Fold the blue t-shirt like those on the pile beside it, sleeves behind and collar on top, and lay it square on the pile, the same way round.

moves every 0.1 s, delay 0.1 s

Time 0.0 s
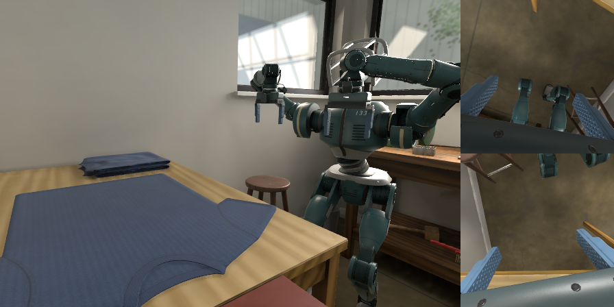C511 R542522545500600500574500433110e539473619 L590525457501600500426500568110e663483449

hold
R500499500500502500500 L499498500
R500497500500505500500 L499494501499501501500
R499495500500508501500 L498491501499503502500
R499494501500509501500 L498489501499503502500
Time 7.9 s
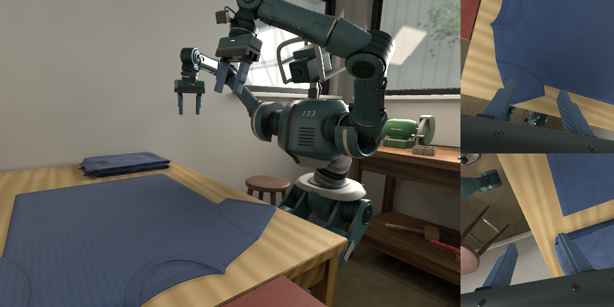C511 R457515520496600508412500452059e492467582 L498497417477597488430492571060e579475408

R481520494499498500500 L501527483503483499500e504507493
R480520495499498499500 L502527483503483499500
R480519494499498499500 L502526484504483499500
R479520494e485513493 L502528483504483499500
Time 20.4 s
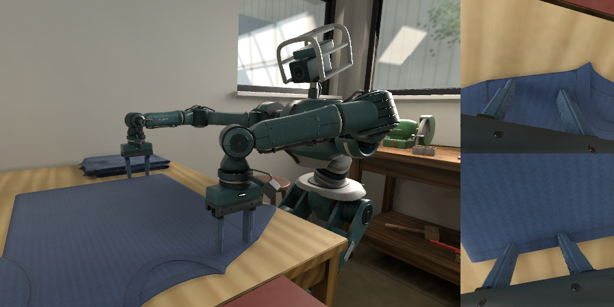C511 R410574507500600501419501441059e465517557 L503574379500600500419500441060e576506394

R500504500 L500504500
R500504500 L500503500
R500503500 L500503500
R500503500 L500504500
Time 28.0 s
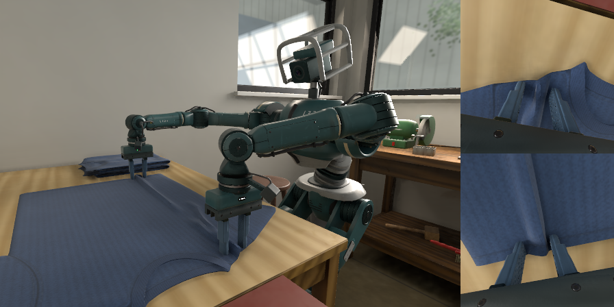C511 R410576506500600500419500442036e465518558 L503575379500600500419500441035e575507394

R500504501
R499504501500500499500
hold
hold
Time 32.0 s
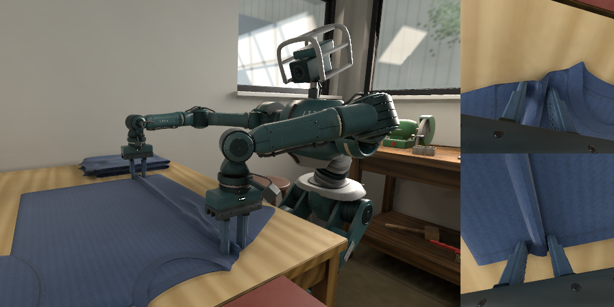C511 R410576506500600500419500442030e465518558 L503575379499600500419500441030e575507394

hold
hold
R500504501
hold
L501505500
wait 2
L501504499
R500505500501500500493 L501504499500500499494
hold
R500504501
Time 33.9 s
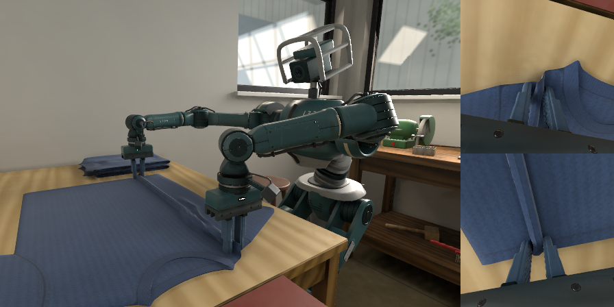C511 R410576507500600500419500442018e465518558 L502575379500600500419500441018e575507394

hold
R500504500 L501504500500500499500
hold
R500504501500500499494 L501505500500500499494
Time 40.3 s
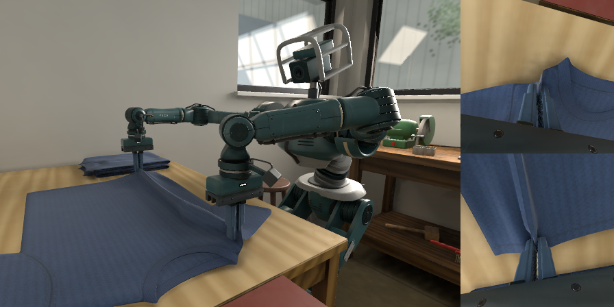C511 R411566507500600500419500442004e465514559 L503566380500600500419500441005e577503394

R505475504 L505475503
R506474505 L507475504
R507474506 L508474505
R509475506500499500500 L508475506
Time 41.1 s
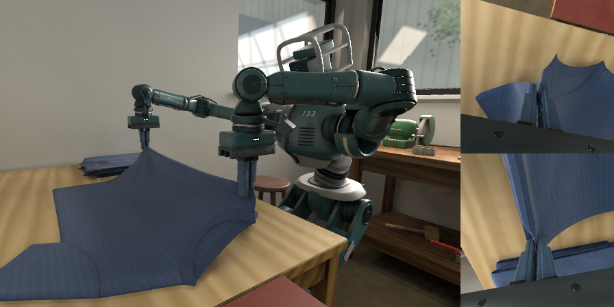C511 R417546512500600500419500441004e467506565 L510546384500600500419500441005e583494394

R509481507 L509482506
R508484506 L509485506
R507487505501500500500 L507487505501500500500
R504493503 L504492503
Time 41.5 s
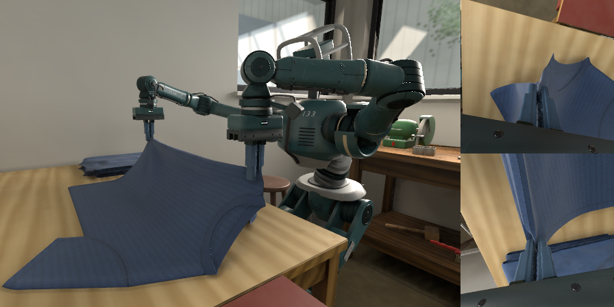C511 R421538515500600500419500441004e468503570 L514538386500600500419500441005e588490395

hold
hold
hold
hold
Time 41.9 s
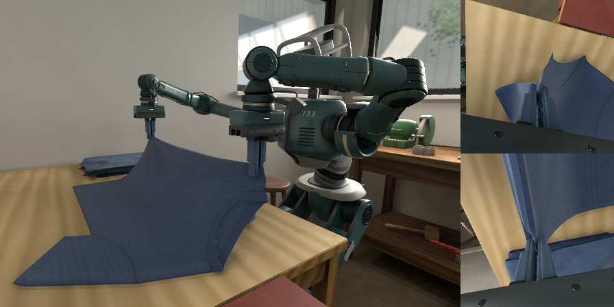C511 R421538515500600501419500441004e468503570 L514537387500600500419501441005e588489395

hold
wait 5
R500499501
R500497501 L500498500
R500493500e501491501 L500493500e500493500
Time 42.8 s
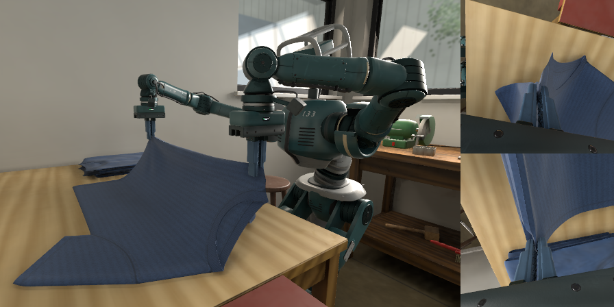C511 R421537515500600501419501441004e468503570 L514537387500600500419501441005e588489395

R500489500e500485501 L500488500e500487500
R500484500e500482501 L500484500e500482500
R500480501e500481500 L501481499e500480500
R500475500e500478499 L500475499e500478501
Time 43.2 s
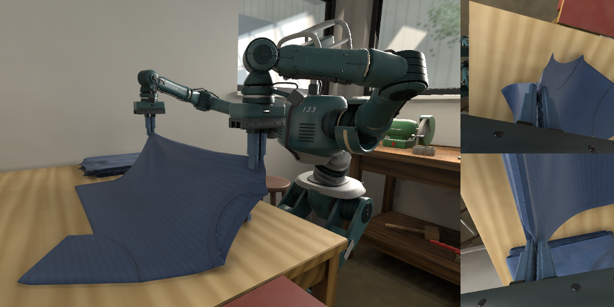C511 R421532515500600501419501441004e468495570 L514532387500600501419501441005e588482395

R500473500e500477499 L500473500e499478501
R500476500e500477500 L500476500e500478500
R500478500e500478500 L500478500e500478500
R500479500e500478500 L500478500e500478500
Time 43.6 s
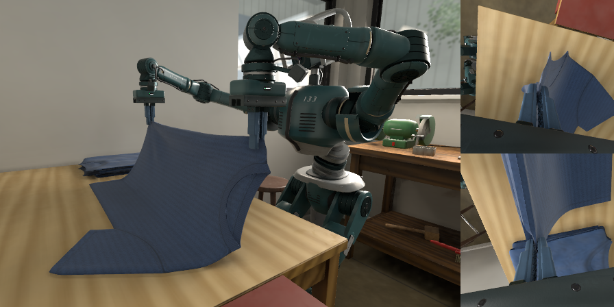C511 R421521515500600501419501441004e468486570 L514521387500600500419501442005e588473395

R500478500e500478500 L500478500e500478500
R500478500e500478500 L500478500e500478500
R500478500e500478500 L501478500e500478500
R500478500e500478500 L501478500e500478500
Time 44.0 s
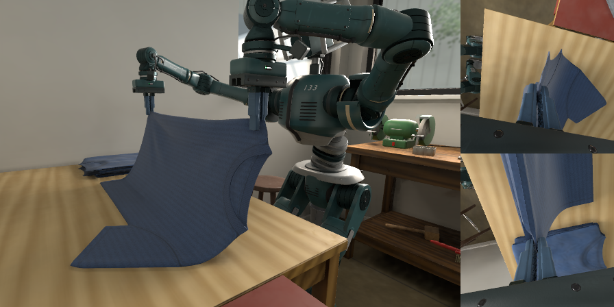C511 R421512515500600501419501441004e468476570 L514511387500600500419501441005e588463395

R500479500e500479501 L500479500e500478500
R500479501e500478501 L500479500e500478500
R500478501e500478500 L500478500e500478500
R500477500e500478500 L500477500e500478500
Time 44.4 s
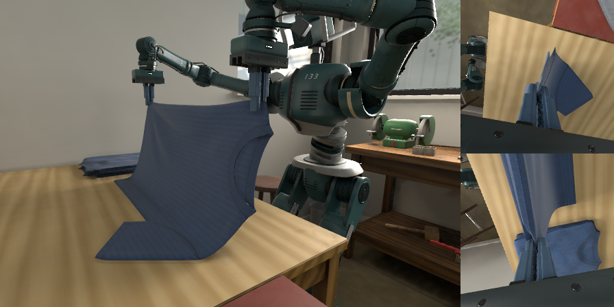C511 R421502515500600501419501441004e468467570 L514502387500600500419501441005e588454395

R500478500e500478500 L500478500e500478500
R500478500e500478500 L500478500e500478500
R500478500e500478500 L500478500e500478500
R500477500e500478500 L500477500e500478500
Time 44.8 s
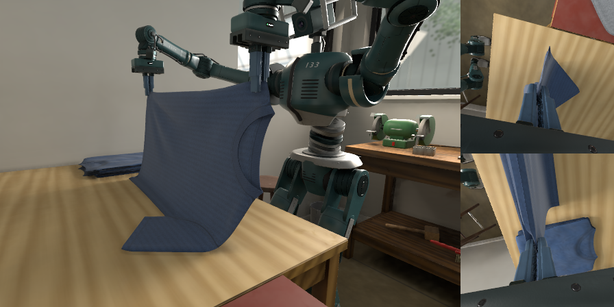C511 R421493515500600501419501441004e468457570 L514493387500600501419501441005e588444395

R500478500e500478500 L500478500e500478500
R500477500e500477500 L500477499e500477500
R500478500e500478501 L501478500e500478500
R500481501e500479501 L501481500e500479500
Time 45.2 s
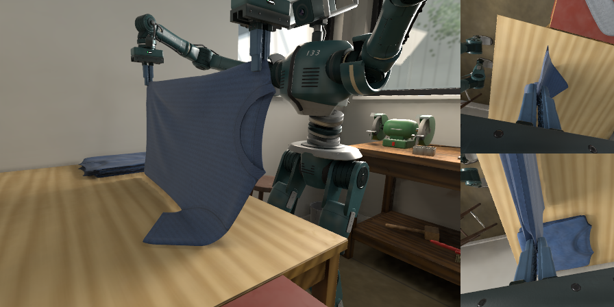C511 R421483515500600501419501441004e468448570 L514483387500600500419501441005e588435395

R500486501e500482502 L500486500e500482499
R500490500e500488501 L500490500e500487499
Re500496501
hold
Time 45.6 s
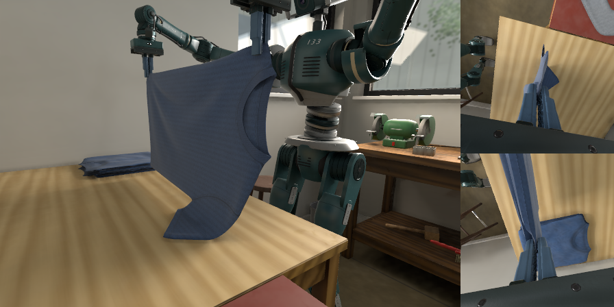C511 R421478515500600501419501441004e468442570 L514478387500600500419501442005e589429395

hold
hold
hold
hold
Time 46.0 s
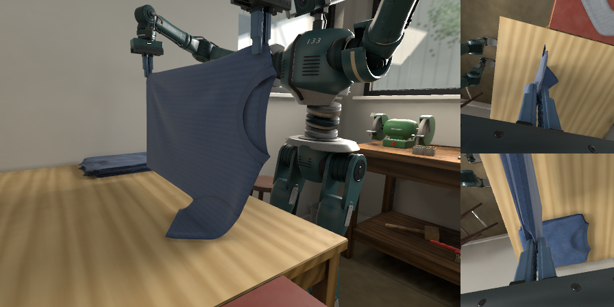C511 R421478515500600501419500441004e468443570 L514478387500600500419501441005e589429395

hold
hold
hold
hold
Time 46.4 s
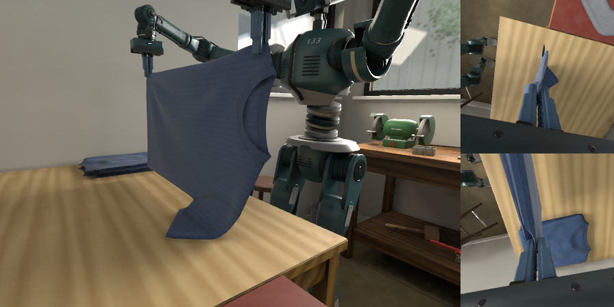C511 R421478515500600501419500441004e468443570 L514478387500600500419501441005e589429395

hold
hold
hold
hold
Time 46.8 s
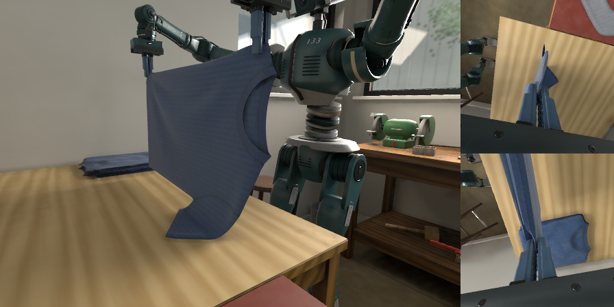C511 R421478515500600501419500441004e468443570 L514478387500600500419501441005e589429395

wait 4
R503494503 L504494502
R507489506499500501500 L508489505499500501500
R511486509 L511485508
R513485510499500502500 L513485510499500501500
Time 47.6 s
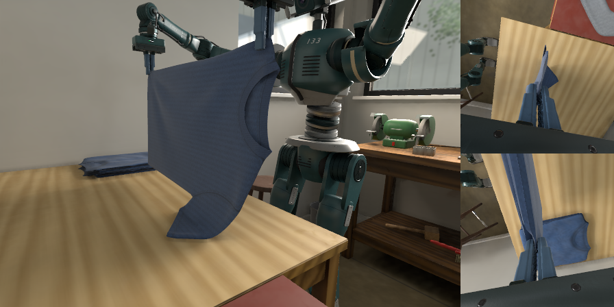C511 R424474517499600500419499441004e469442574 L517474389499600499419499441005e592428394

R514484511499500502500 L514484510499500502500
R515482512499500502500 L516483511498500502500
R517481513498500502500e508493519 L517481512498500502500
R518481514498500502500e510490520 L518481514499500502500
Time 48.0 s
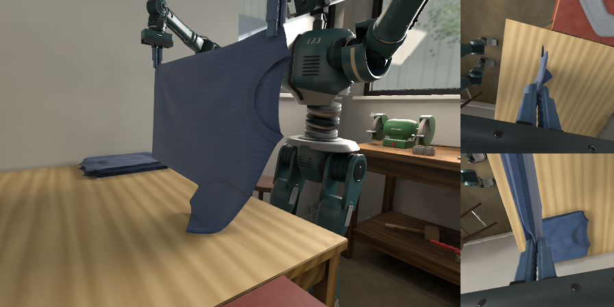C511 R430467522496600497419495441004e472440581 L523467393496600497419495442005e600425394

R519482515499500502500e510492520 L520481514499500502500
R521482515499500502500e510495520 L521482515499500502500
R522483516498500502500e512495522 L522483516499500502500
R522484517498500502500e513496522 L523483516498500502500
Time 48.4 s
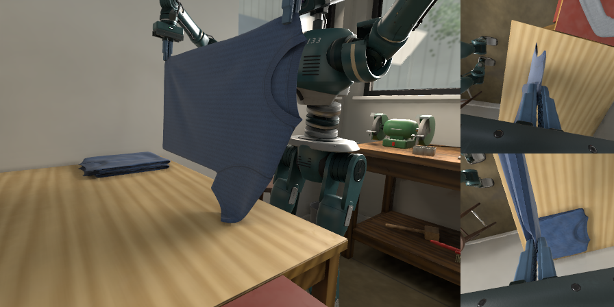C511 R439459529492600495419491441004e476437590 L532459400493600495419491442005e609424395

R523485517498500502500 L523484516498500502500
R523486517499500502500 L523486517499500502500
R523487518499500502500 L524487517499500502500
R523488517498500502500 L523488516498500502500
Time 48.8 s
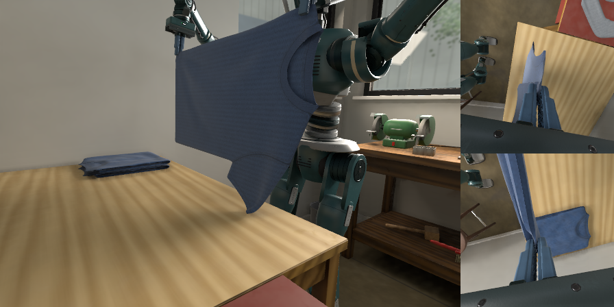C511 R449453536489599492420487442004e481438599 L542453407489599492420487442005e617424395

R523489517498500502500e513501518 L523490516498500502500e519500504
R522491517499500502500e516497518 L522492516499500502500e518500504
R520493515499501502500e516497518 L521493515499500502500
R519494514499500501500e515498516 L520493514499500501500
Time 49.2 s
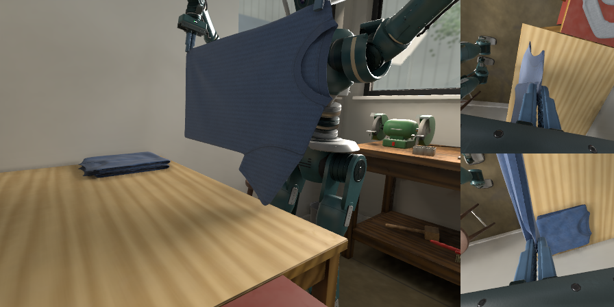C511 R458449543485598490420482443004e487438607 L552449413486598490420482442005e625425396

R518496513499500501500e514500515 L519495513499500501500
R516497513499500501500e513501513 L517496512499500501500
R515497511499500501500e512502512 L515497511499500501500
R513497509499500501500e511501510 L512497509
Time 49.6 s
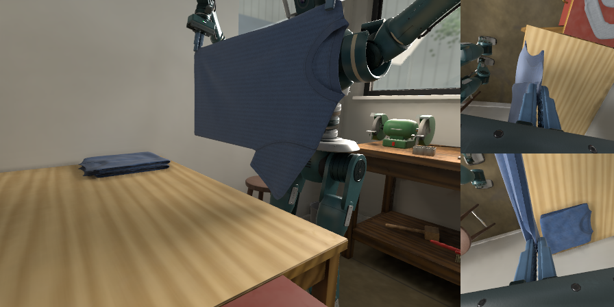C511 R466448548484598488421480443004e493439612 L559448419484598488420480443005e630426397

R507498505 L507498505500500501500
R502499502
hold
hold
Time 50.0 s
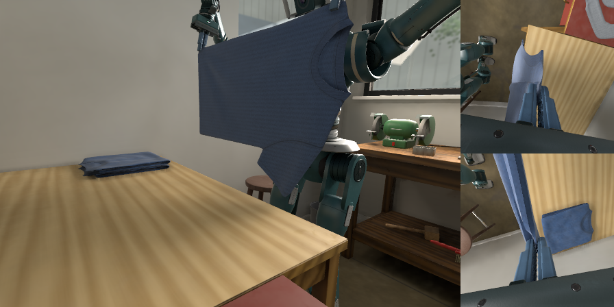C511 R468447549483598488421479443004e494439614 L561447420483598488421479443005e631426397

hold
hold
hold
hold
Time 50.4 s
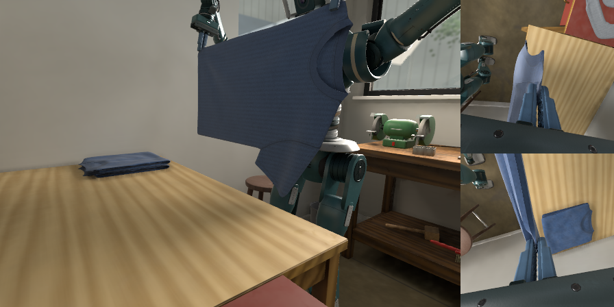C511 R468447549483598488421479443004e494439614 L561447420483598488421479443005e631426397

hold
hold
hold
hold
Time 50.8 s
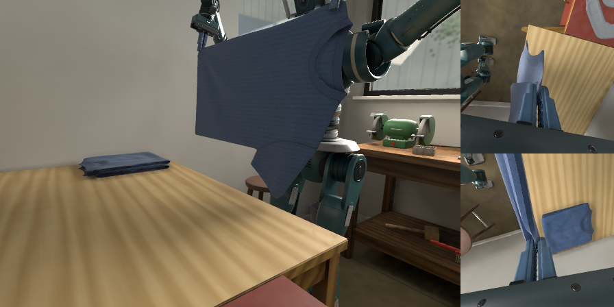C511 R468447549483598488421479443004e494439614 L561447420483598488421479443005e631426397

hold
hold
hold
hold
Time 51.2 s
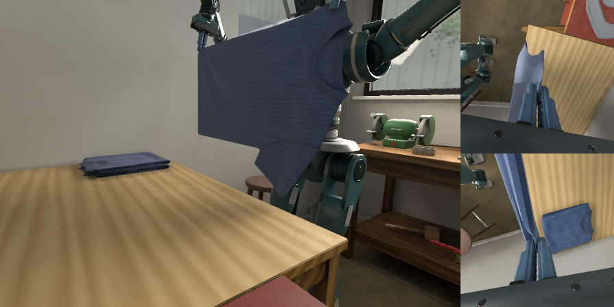C511 R467447549483598488421479443004e494439614 L561447420483598488421479443005e631426397

hold
hold
hold
hold
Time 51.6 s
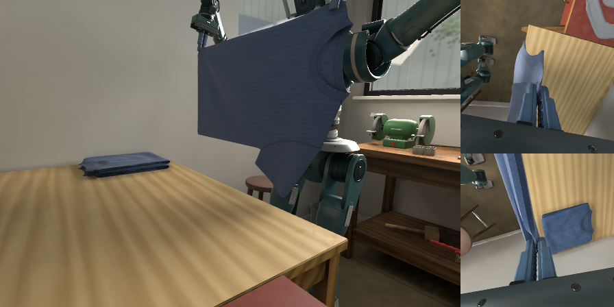C511 R468447549483598488421479443004e494439614 L561447420483598488421479443005e631426397

hold
hold
hold
hold
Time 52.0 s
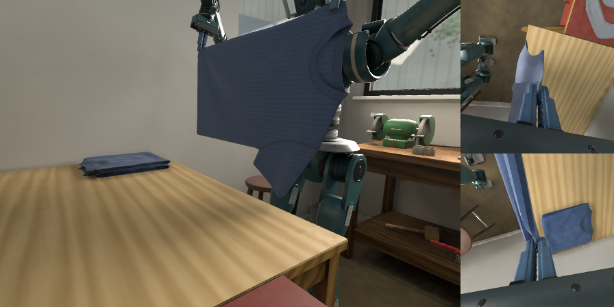C511 R467447549483598488421479443004e494439614 L561447420483598488421479443005e631426397

hold
R500500500
R500503500 L501503500
R500508500e500507500 L501508500e500508500
R500513500e501513500 L500513500e499514500
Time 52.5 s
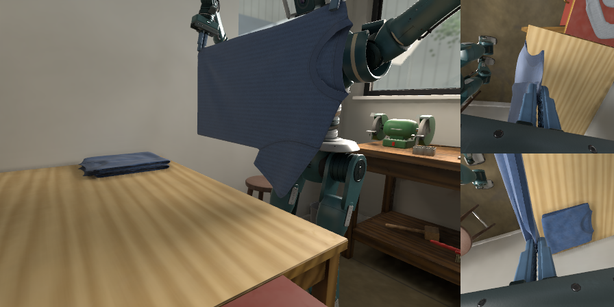C511 R468448549483598488421479443004e494440614 L561448420483598488421479443005e631428397

R500518500e500519500 L500518500e499519500
R500523500e500523501 L500523500e500521500
R500527501e500526501 L500527500e501524499
R500524501e500523501 L500524499e500523500
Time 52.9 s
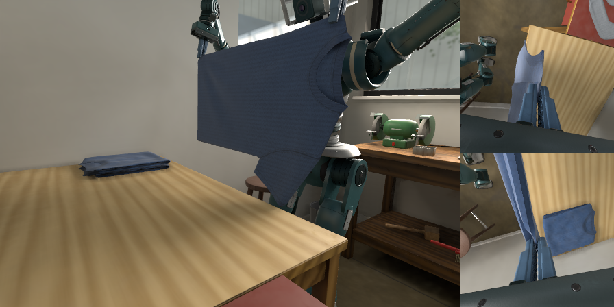C511 R468457549483598488421479443004e494450614 L561457420483598488421479443005e632437397

R500521500e500521500 L500520500e500521500
R500520500e500520499 L500520500e500520500
R500520500e500520500 L500521500e500520500
R500519500e500520500 L500520500e500520500
